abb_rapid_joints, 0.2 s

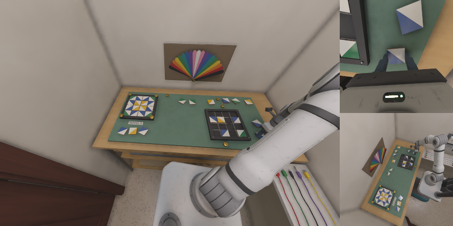R joints 44 34 109 0 37 -65, 422 -354 31, 0 0 -100, 35 -94 0, 47. Torso joints 467. Base. Camera -2 162 672, 61 10 -78, 16 -99 0
MoveAbsJ [44.3,33.9,109.4,-0.1,36.6,-64.8], vmax, fine, tool0;
g_MoveTo 46.8;
Set_torso [467.2];
Set_base [0.0,0.0,0.0];

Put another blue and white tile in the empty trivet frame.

MoveAbsJ [43.8,31.7,109.4,-0.1,38.8,-63.8], vmax, fine, tool0;
g_MoveTo 37.2;
